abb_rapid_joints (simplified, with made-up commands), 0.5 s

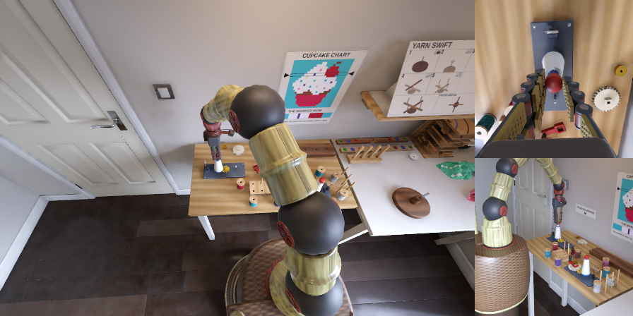R joints -20 29 26 79 0 45 -66, 639 220 175, 1 0 -100, 100 -7 1, 24. Torso joints 297. Base. Camera 51 187 977, 57 -7 -82, -12 -99 0
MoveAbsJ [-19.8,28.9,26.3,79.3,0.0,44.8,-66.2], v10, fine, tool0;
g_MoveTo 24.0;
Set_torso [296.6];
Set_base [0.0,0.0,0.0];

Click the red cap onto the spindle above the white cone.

MoveAbsJ [-19.9,28.9,26.4,79.4,0.1,44.5,-66.3], v10, fine, tool0;
g_MoveTo 14.5;
Set_base [0.0,0.1,0.0];
